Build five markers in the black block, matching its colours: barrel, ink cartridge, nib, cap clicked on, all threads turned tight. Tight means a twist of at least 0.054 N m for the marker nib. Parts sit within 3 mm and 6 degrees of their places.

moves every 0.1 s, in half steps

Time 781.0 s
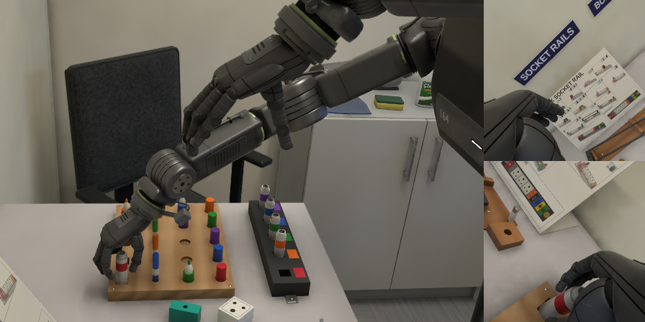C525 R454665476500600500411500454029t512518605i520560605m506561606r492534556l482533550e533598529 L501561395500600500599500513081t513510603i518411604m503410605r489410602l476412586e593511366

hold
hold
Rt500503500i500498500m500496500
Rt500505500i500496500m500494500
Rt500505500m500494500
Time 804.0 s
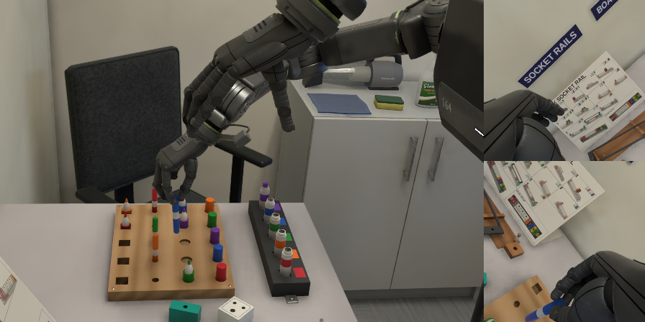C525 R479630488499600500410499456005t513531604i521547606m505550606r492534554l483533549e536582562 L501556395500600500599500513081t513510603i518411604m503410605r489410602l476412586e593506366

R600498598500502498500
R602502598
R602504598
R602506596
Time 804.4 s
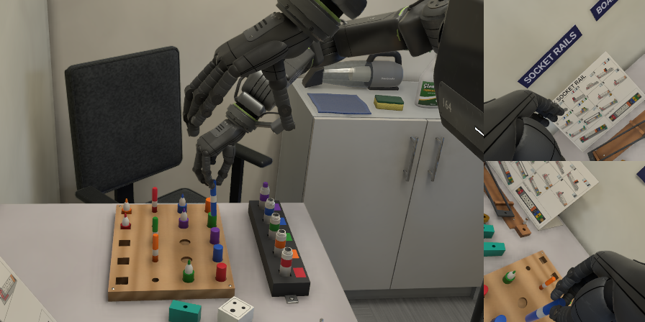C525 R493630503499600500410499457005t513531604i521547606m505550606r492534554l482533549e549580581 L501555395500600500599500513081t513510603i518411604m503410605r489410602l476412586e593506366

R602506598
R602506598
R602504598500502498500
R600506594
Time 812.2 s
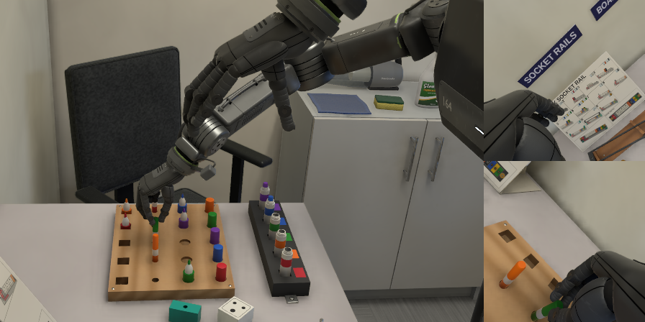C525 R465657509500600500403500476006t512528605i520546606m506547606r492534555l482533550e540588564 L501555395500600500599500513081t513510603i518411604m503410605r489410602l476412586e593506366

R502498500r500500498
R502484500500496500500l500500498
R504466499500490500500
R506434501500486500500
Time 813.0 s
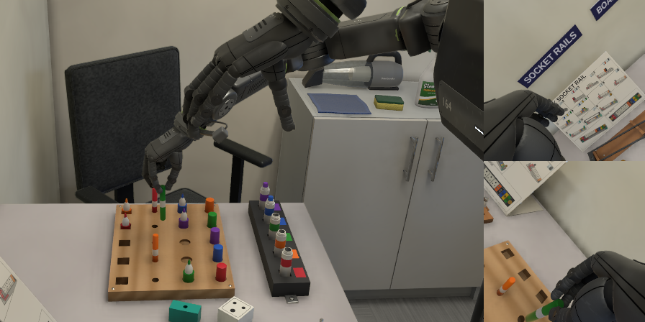C525 R469636510500600500406500465006t512529604i520547606m506548606r492534553l482533548e541580572 L501556395500600500599500513081t513510603i518411604m503410605r489410602l476412586e593506366

R602452515500484500500
R622480515500484498500
R629492516500486498500
R631498516500486498500
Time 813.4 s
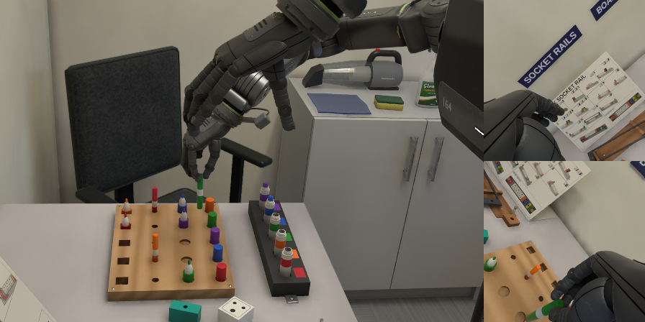C525 R489632513499600500410499457006t512529604i520547606m506548606r492534553l482533548e550575584 L501555395500600500599500513081t513510603i518411604m503410605r489410602l476412586e593506366

R631498516500484498500
R633498516500484498500
R633500516500484498500
R628502514500484498500
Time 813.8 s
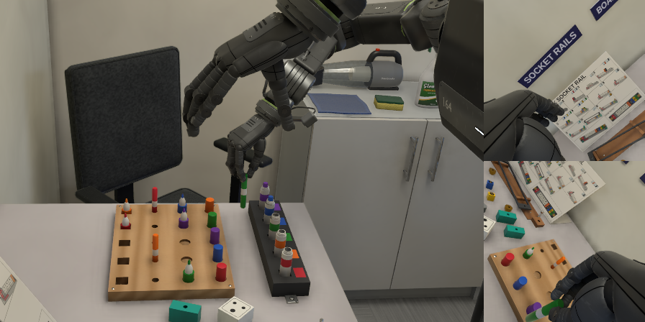C525 R511632516499600500414499449006t512529604i520547606m506548606r492534553l482533548e562572593 L501555395500600500599500513081t513510603i518411604m503410605r489410602l476412586e593506366

R618506514500484498500
R591512511500486498500
R560518506500486498500
R531516503
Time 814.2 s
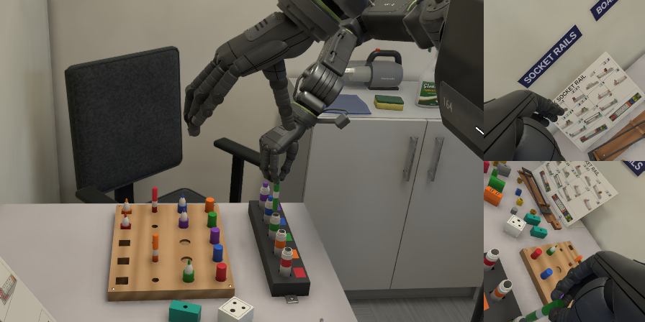C525 R525634517499600500419500442006t512529604i520547606m506548606r492534553l482533548e570569598 L501555395500600500599500513081t513510603i518411604m503410605r489410602l476412586e593506366

R513510502500494498500
hold
hold
hold
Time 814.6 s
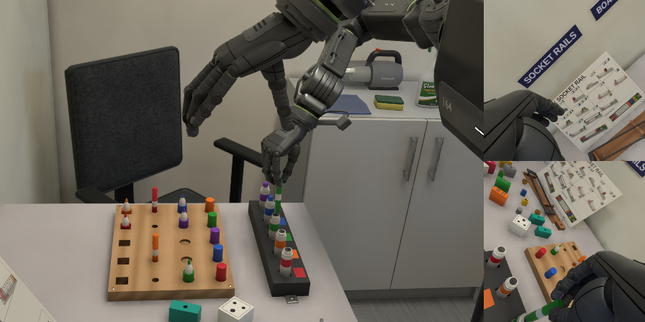C525 R526635518500600500420500441006t512529604i520547606m506548606r492534553l482533548e571568599 L501555395500600500599500513081t513510603i518411604m503410605r489410602l476412586e593506366

R504502499499500504500
R504506501499500508500
R504508501
R502508500
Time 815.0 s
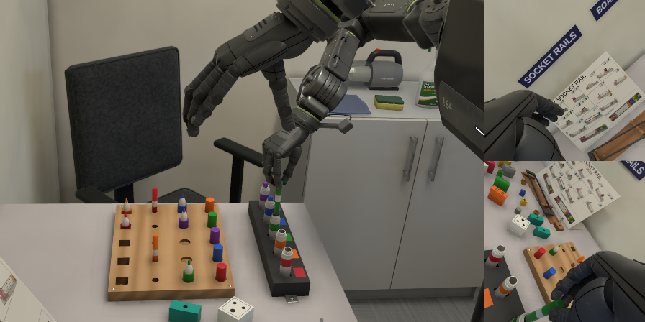C525 R526636518497600500420497441006t512529604i520547606m506548606r492534553l482533548e572569599 L501555395500600500599500513081t513510603i518411604m503410605r489410602l476412586e593506366

R502510500
R502512500
hold
R502504500
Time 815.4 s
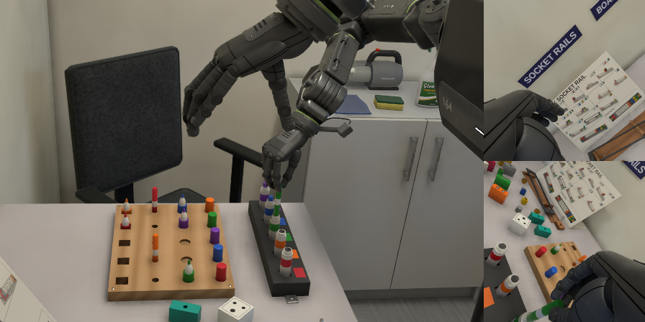C525 R526638518497600500420497441006t512529604i520547606m506548606r492534553l482533548e572570598 L501555395500600500599500513081t513510603i518411604m503410605r489410602l476412586e593506366

hold
hold
R502522500
R502546500
R502568500e485528486
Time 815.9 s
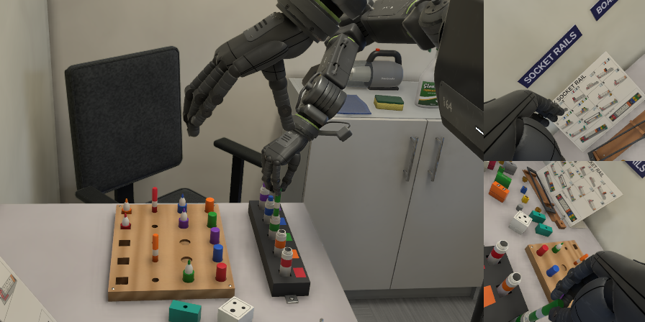C525 R526640518497600500420497441006t512529604i520547606m506548606r492534553l482533548e571571598 L501555395500600500599500513081t513510603i518411604m503410605r489410602l476412586e593506366

R502574502
R502560502
R502540500t501501500m500499499
Rt500501500i500499500
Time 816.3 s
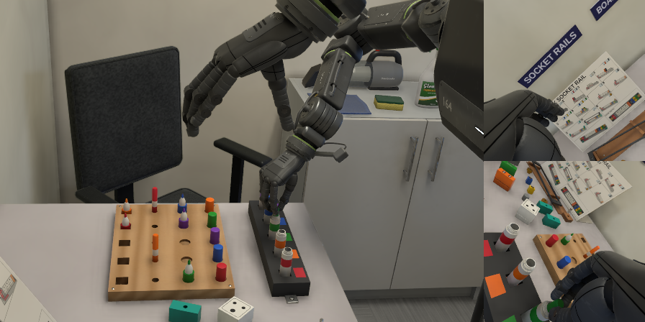C525 R526652518497600500420497441006t513529605i520547606m506548606r492534553l482533548e570576596 L501556395500600500599500513081t513510603i518411604m503410605r489410602l476412586e593506366

R502506500t500499500i500501500m500501500
Rt500499500i500502500
Rt500498500i500503500m500503501
Rt500497500i500503500m500503500
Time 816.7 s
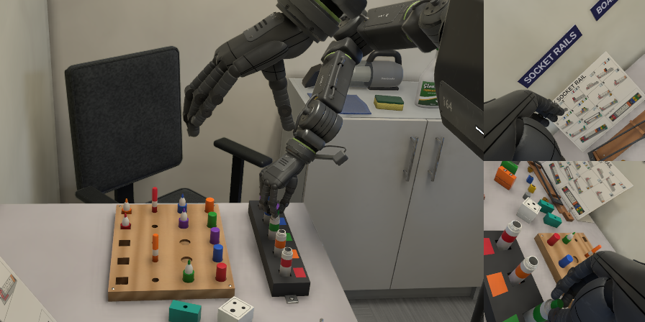C525 R526653518497600500420497441009t513528605i520549606m506549606r492534553l482533548e569576595 L501555395500600500599500513081t513510603i518411604m503410605r489410602l476412586e593506366

Rt500495500i500507500m500508500
Rt500497500m500508500r500500501l500500501
Ri500504500m500504500
Rr500500502
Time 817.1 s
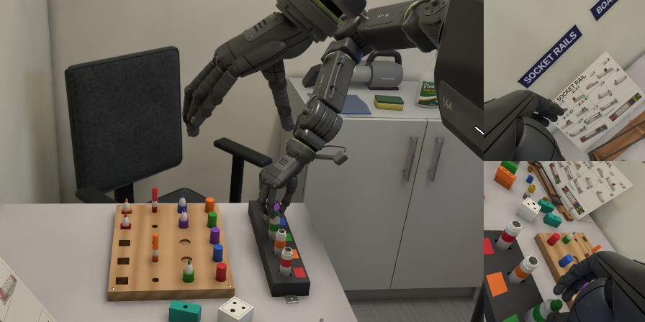C525 R526653518497600500420497441019t512524605i520555606m506556606r492534554l482533548e569576595 L501555395500600500599500513081t513510603i518411604m503410605r489410602l476412586e593506366

Ri499499500m500499500l500500501
hold
hold
R500484498500504500500
R491468495500508500500
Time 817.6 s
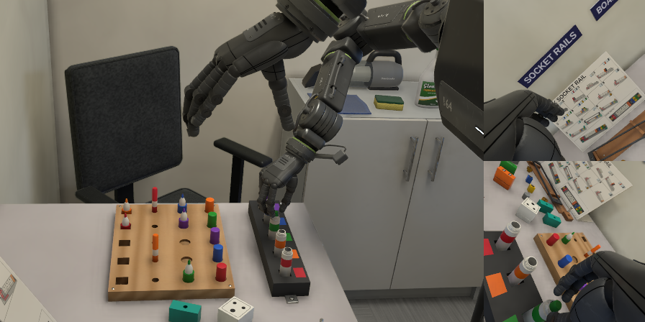C525 R526651518497600500419497441019t512524605i520555606m506555606r492534556l482533550e569576596 L501555395500600500599500513081t513510603i518411604m503410605r489410602l476412586e593506366

R463454484500512500500
R432452473500512498500
R402464462500512498500
R387480455500512498500
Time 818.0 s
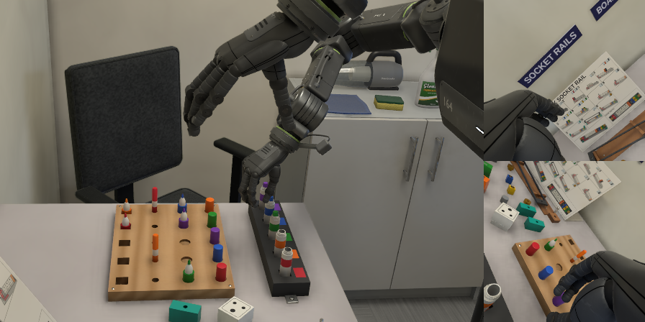C525 R514645513498600500415498447019t512524605i520555606m506555606r492534556l482533550e564577593 L501555395500600500599500513081t513510603i518411604m503410605r489410602l476412586e593506366

R378492450500512500500e418526437
R378496450500512500500
R378498450500512500500
R378500452500512500500
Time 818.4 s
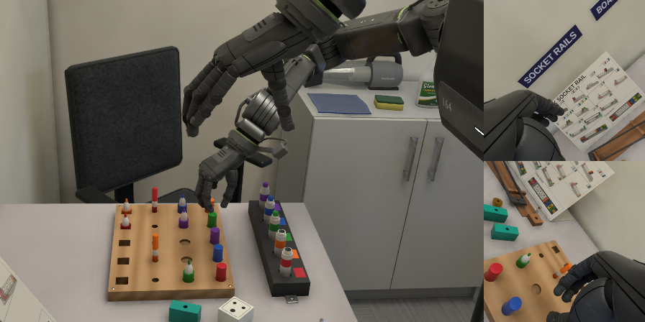C525 R493644504499600500411499453019t512524605i520555606m506555606r492534556l482533550e550581581 L501555395500600500599500513081t513510603i518411604m503410605r489410602l476412586e593506366

R378504452500512500500
R380512452500512500500
R393534458500512502500
R413558464500512502500e458526408
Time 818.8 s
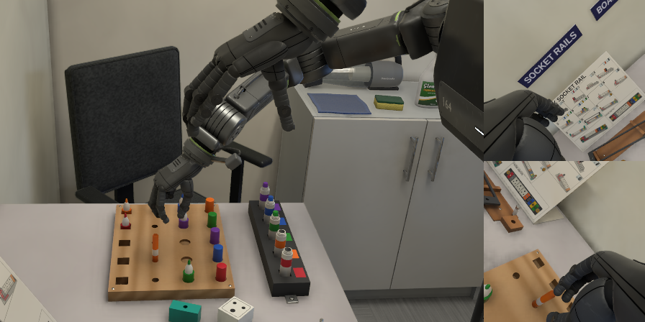C525 R475647497500600500409500459019t513524605i520555606m506555606r492534556l482533550e539585566 L501555395500600500599500513081t513510603i518411604m503410605r489410602l476412586e593506366

R444562479500512502500
R472554491500512502500
R492534499
hold
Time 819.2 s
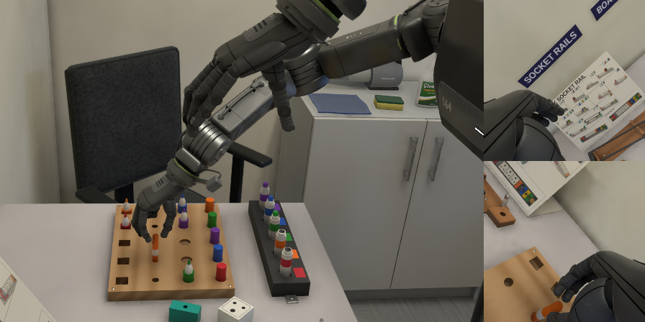C525 R467656494500600500406500465019t513524605i520555606m506555606r492534556l482533550e536588556 L501556395500600500599500513081t513510603i518411604m503410605r489410602l476412586e593506366

hold
hold
hold
Rt500504500i500495500m500496500
Rt500506500i500493500m500494500
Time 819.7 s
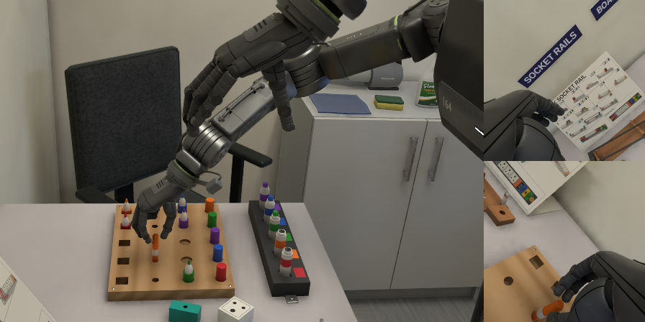C525 R467657494500600500406500465017t513524605i520554606m506555606r492534556l482533550e537589556 L501556395500600500599500513081t513510603i518411604m503410605r489410602l476412586e593506366

Rt500506500i500493500m500494500
Rt500506499i500493499m500494499
Rt500505499i500493499m500494499
Rt500501499i500497499m500498499
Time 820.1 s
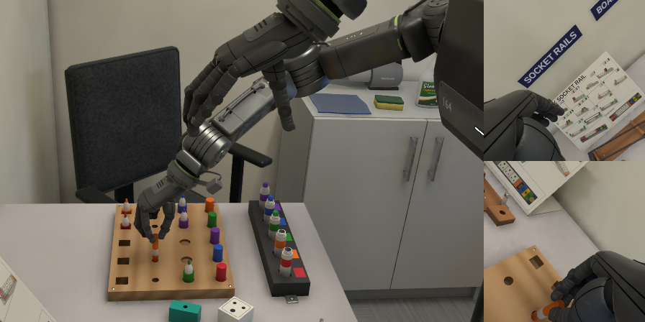C525 R467657494500600500406500465005t513529605i520546606m506548606r492534556l482533550e537589556 L501555395500600500599500513081t513510603i518411604m503410605r489410602l476412586e593506366

R502496500t500503499r500500499
R502482500500494500500l501500499
R504460501500488500500r500500498
R509426503500482500500
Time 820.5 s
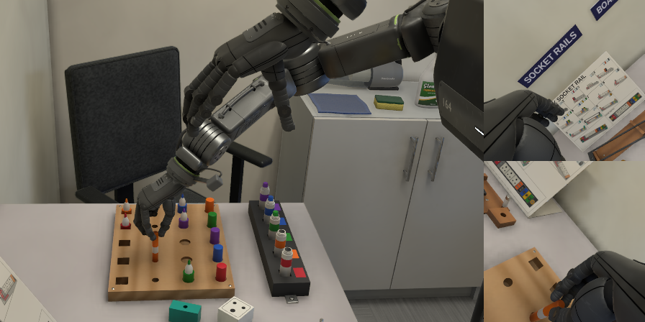C525 R467654494500600500407500463005t512529605i520546606m506548605r492534554l482533549e536588557 L501556395500600500599500513081t513510603i518411604m503410605r489410602l476412586e593506366

R521398504500480500500
R548396506500478500500
R581410510500478498500
R612442515500478498500e535466575
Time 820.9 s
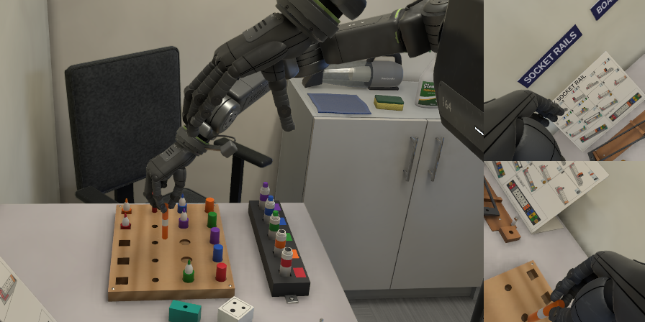C525 R471640494499600500412500453005t512529605i520546606m506548605r492534554l483533549e538580566 L501556395500600500599500513081t513510603i518411604m503410605r489410602l476412586e593506366

R631466518500478498500
R641484518500478498500
R643490518500480498500
R643492516500480498500
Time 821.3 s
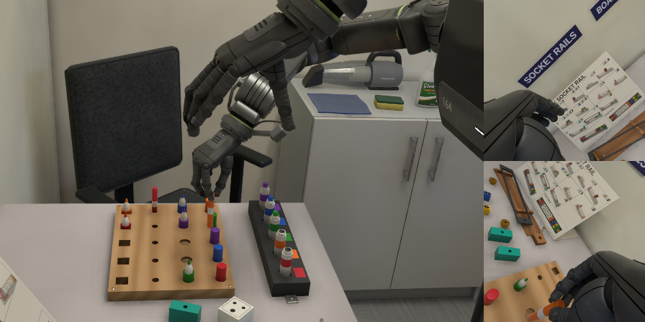C525 R496633498499600500419499441005t512529605i520546606m506548605r492534554l483533549e546577579 L501555395500600500599500513081t513510603i518411604m503410605r489410602l476412586e593506366

R643492516500480498500
R641494516500478498500
R635496517500478498500e555482545
R606506514500478498500
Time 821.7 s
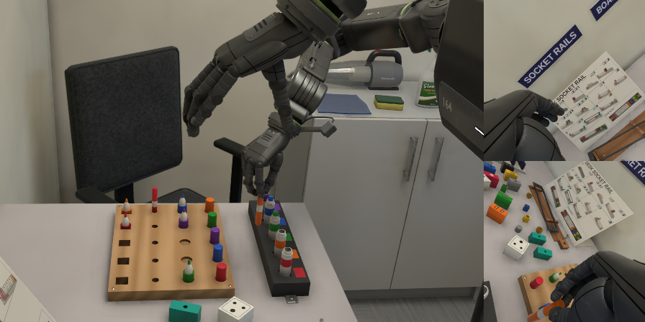C525 R516632500499600500426499433005t512529605i520546606m506548605r492534554l483533549e556575589 L501555395500600500599500513081t513510603i518411604m503410605r489410602l476412586e593506366

R572516508500480498500
R539516503500486498500
R516510501500492498500
Rt501503499l500500499
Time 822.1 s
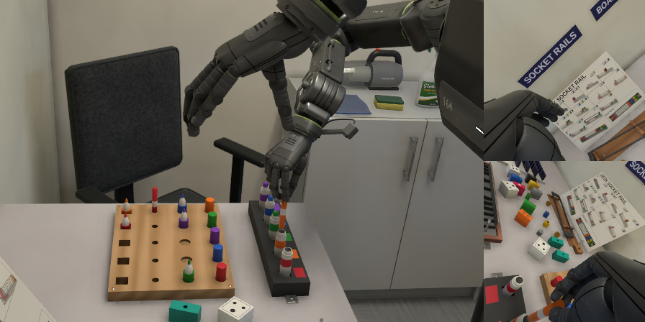C525 R528635502500600500433500426005t512529605i520546606m506548605r492534554l483533549e560574591 L501555395500600500599500513081t513510603i518411604m503410605r489410602l476412586e593506366

hold
hold
R504502501498500502500
R506506501496500503500
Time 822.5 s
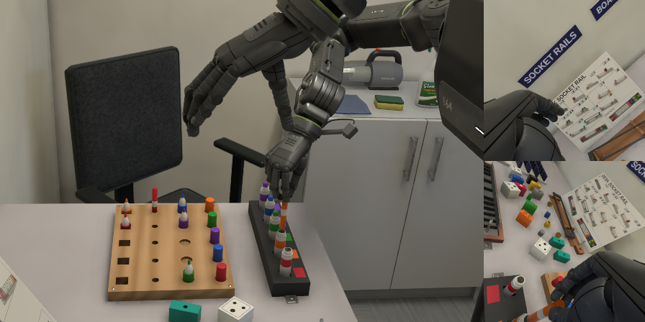C525 R528635502500600500434500425005t513529604i520546606m506548605r492534553l482533548e560574591 L501555395500600500599500513081t513510603i518411604m503410605r489410602l476412586e593506366

R504508501
R502508500
R502510500
R502512500
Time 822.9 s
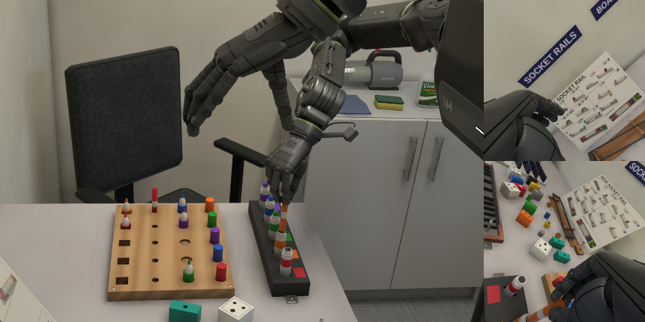C525 R528636502499600498434498425005t513529604i520546606m506548605r492534553l482533548e561575592 L501555395500600500599500513081t513510603i518411604m503410605r489410602l476412586e593506366

hold
R502504500
hold
hold
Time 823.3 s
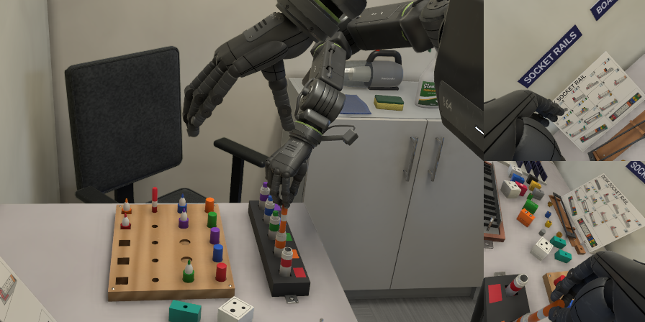C525 R528638502499600498434498425005t513529604i520546606m506548605r492534553l482533548e561576591 L501555395500600500599500513081t513510603i518411604m503410605r489410602l476412586e593506366

R502524502
R502548502
R502568500
R502572500
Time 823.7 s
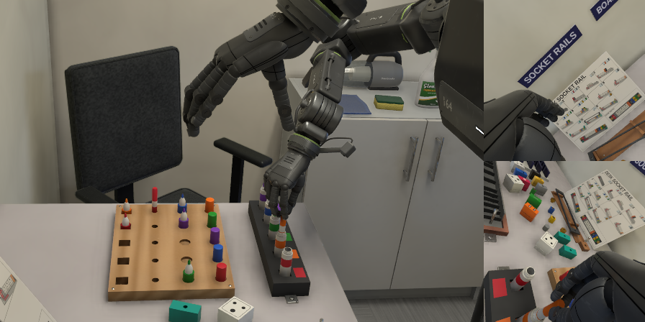C525 R528646502499600498434498425005t513529604i520546606m506548605r492534553l482533548e561579590 L501555395500600500599500513081t513510603i518411604m503410605r489410602l476412586e593506366

R502560500
R504540501t500502500
R504520501t500501500i500499500m500499500
Rt500499500i500501500m500501500
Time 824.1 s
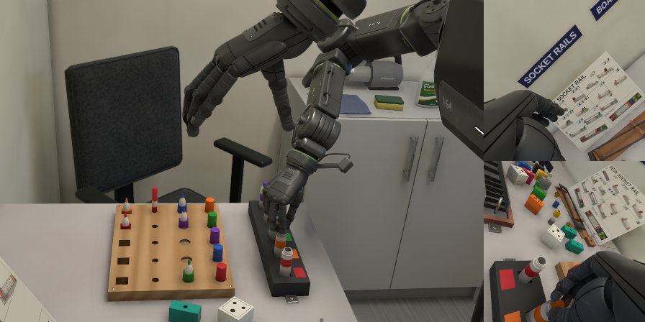C525 R528653502499600498434498425006t513529605i520546606m506549605r492534553l482533548e562583589 L501555395500600500599500513081t513510603i518411604m503410605r489410602l476412586e593506366

R502500500t500499500i500502500m500502500
Rt500498500i500503500m500503500
Rt500497500i500503500m500503500
Rt500495500i500507500m500505500
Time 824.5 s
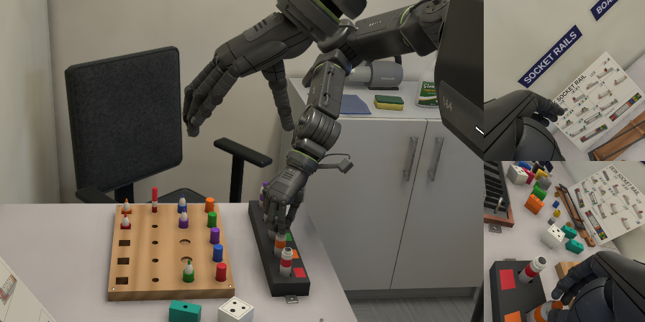C525 R528653502499600498434498425010t513527605i520549606m506551605r492534553l482533548e562583589 L501555395500600500599500513081t513510603i518411604m503410605r489410602l476412586e593506366

Rt500497500r500500501l500500501
Rr500500502
hold
Rl500500501
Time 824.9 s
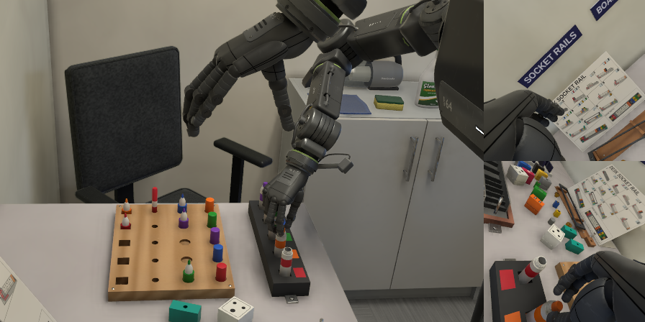C525 R528653502499600498434498425018t513524605i520555606m506555605r492534555l482533549e562583589 L501555395500600500599500513081t513510603i518411604m503410605r489410602l476412586e593506366

Rl500500501
Rl500500501
hold
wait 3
R489498508500510500500
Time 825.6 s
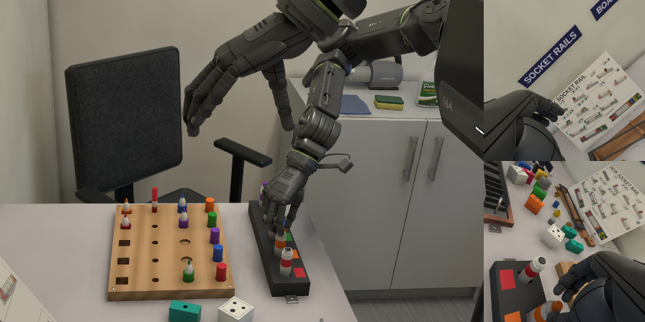C525 R528653502499600498434498425018t513524605i520555606m506555605r492534555l482533550e562583589 L501555395500600500599500513081t513510603i518411604m503410605r489410602l476412586e593506366

R471496517500520500500
R443492534500528500500
R417490549500532500500e490480504
R401488560500532500500
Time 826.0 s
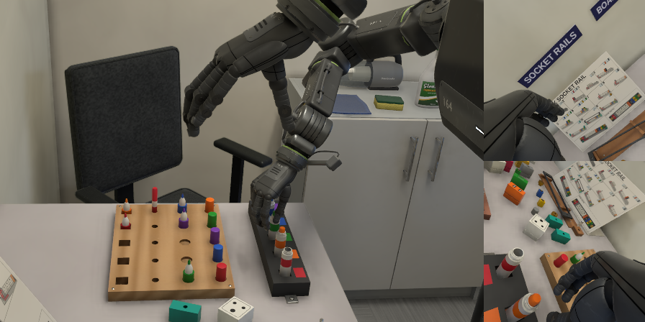C525 R520652507499600498424498435018t513524605i520555606m506555605r492534555l482533550e561582589 L501555395500600500599500513081t513510603i518411604m503410605r489410602l476412586e593506366

R390486566500532500500
R388484566500532500500
R386484566502532500500
R388484566502532500500
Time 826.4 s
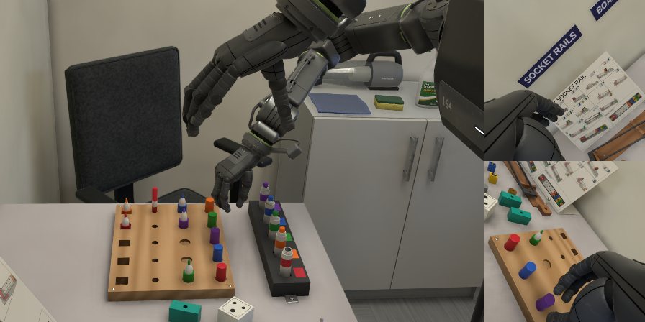C525 R501650518500600498413499450018t513524605i520555606m506555605r492534555l482533550e559578589 L501555395500600500599500513081t513510603i518411604m503410605r489410602l476412586e593506366

R388484566502530502500
R388484566500530502500
R388484566500530502500
R388484566500532500500e458492471
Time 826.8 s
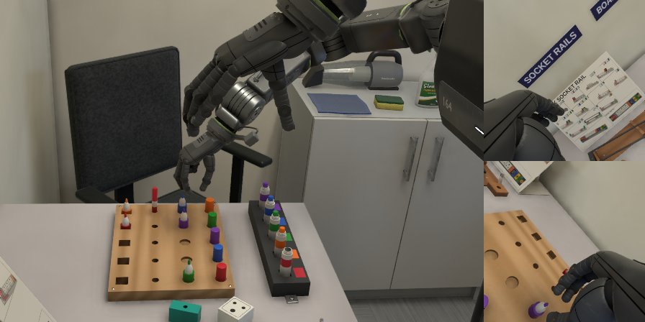C525 R481647529500600499406499467018t513524605i520555606m506555605r492534555l482533550e554577586 L501555395500600500599500513081t513510603i518411604m503410605r489410602l476412586e593506366

R389490564502532500500
R406518555502532500500
R426548543502532502500
R456562526502532502500
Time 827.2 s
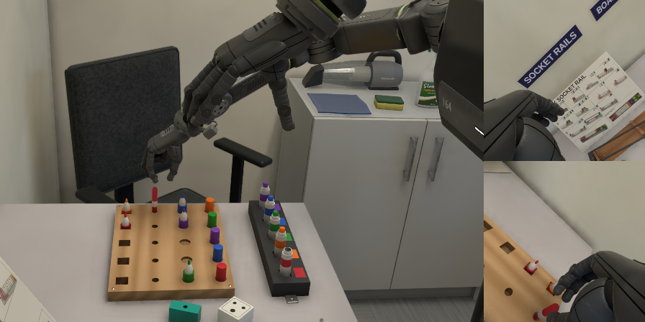C525 R465648538501600499401500483018t513524605i520555606m506555605r492534555l482533550e547578579 L501555395500600500599500513081t513510603i518411604m503410605r489410602l476412586e593506366

R480556514502530502500
R496534503502520502500
hold
hold
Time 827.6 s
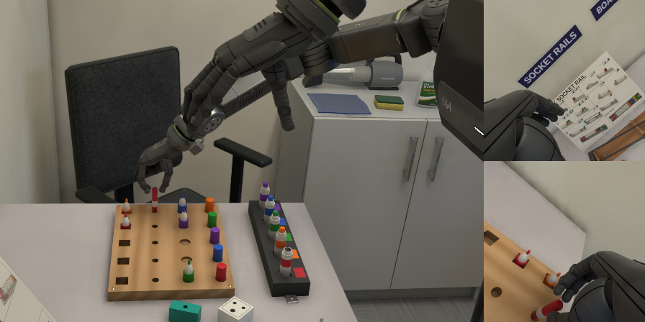C525 R461657540500600500400500498018t513524605i520555606m506555605r492534555l482533550e545583575 L501555395500600500599500513081t513510603i518411604m503410605r489410602l476412586e593506366

R502500500
R502500500500500500500
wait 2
Rt500506500i500494500m500495500
hold
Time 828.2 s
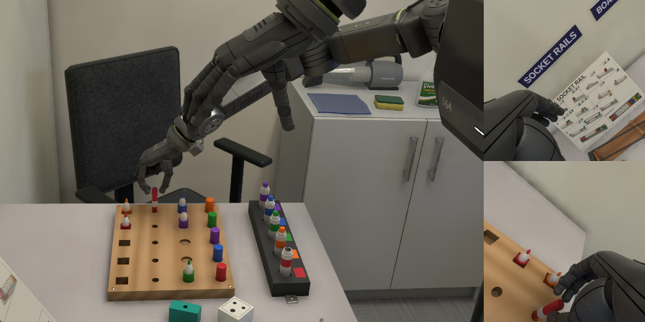C525 R461657540500600500400500499017t513525605i520554606m506554605r492534555l482533550e545583574 L501555395500600500599500513081t513510603i518411604m503410605r489410602l476412586e593506366

Rt500506500i500493500m500495500
Rt500505500i500493500m500494500
Rt500505500i500493500
Rt500502499i499495499m499499499
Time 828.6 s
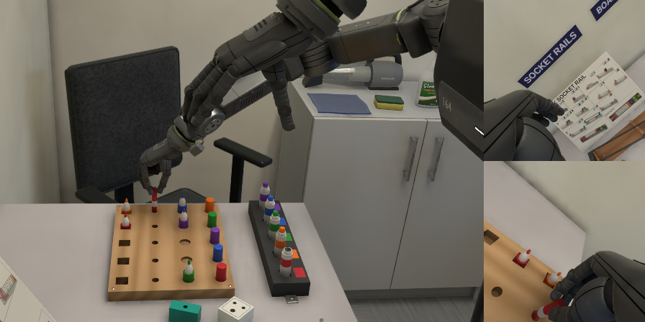C525 R461657540500600500400500499006t513530605i521547606m506549606r492534555l482533550e545583574 L501555395500600500599500513081t513510603i518411604m503410605r489410602l476412586e593506366

Rt500503499i499498499m499499499r500500499
Ri499500499l500500499
R502488500500494500500r499500498
R502472500500484500500
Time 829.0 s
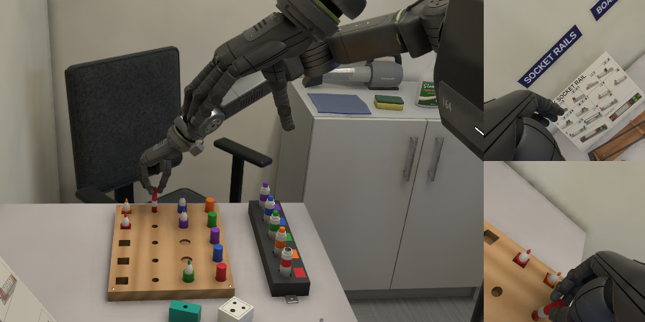C525 R461657540500600500400500499005t512530605i520546606m505549605r492534555l482533549e545583575 L501555395500600500599500513081t513510603i518411604m503410605r489410602l476412586e593506366

R506442497500474500500
R511408494500468500500
R529394479500466500500
R554402460500464500500
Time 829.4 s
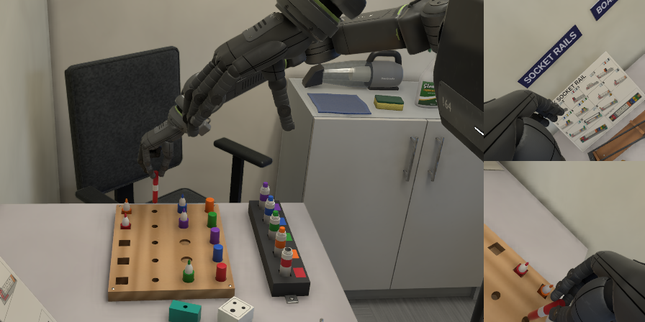C525 R462644539500600500402500482005t512530605i520546606m505549606r491534554l482533549e547576580 L501555395500600500599500513081t513510603i518411604m503410605r489410602l476412586e593506366

R581428439500464500500e527460540
R600458424498464500500
R611480414500466498500
R615490411500466498500
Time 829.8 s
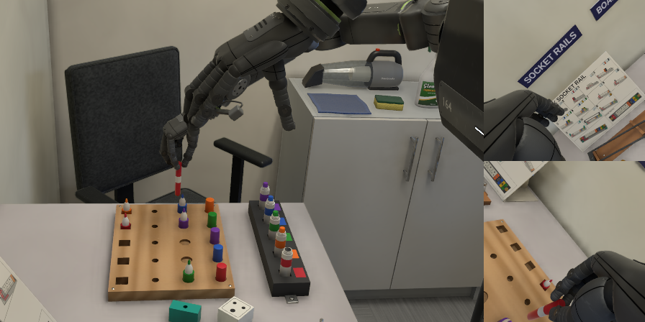C525 R477635528499600500408499462005t512530605i520546606m505549606r491534554l482533549e552571587 L501555395500600500599500513081t513510603i518411604m503410605r489410602l476412586e593506366

R616492409500464498500
R616494411498464498500
R618494408498464498500
R616494409498466498500
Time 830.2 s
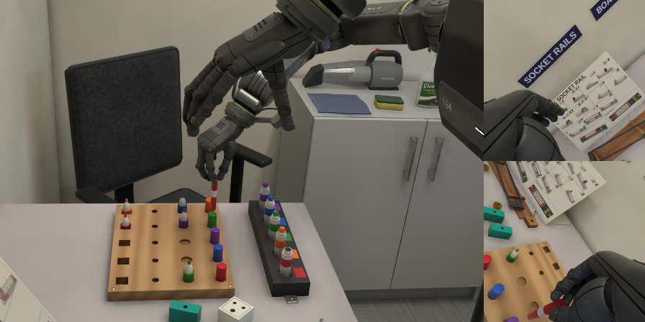C525 R494634515499600500416500446005t512530605i520546606m505549606r491534554l482533549e554572588 L501555395500600500599500513081t513510603i518411604m503410605r489410602l476412586e593506366

R616492409500466498500
R616492409500464498500
R616494411500464498500e477520475
R613496413498464498500e474522470
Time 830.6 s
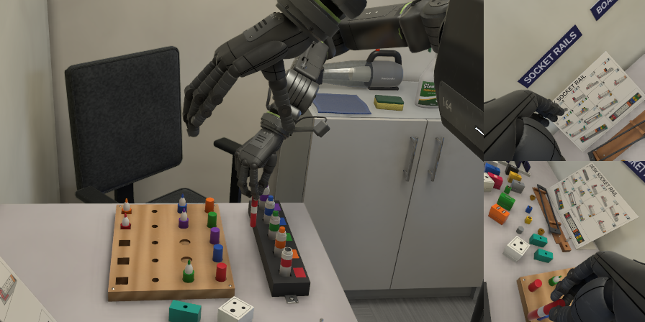C525 R513633499500600500429500430005t512530605i520546606m505549606r491534554l482533549e553576586 L501555395500600500599500513081t513510603i518411604m503410605r489410602l476412586e593506366

R597502426498466500500
R570512445500466500500
R543516468500472500500
R520512486500482498500
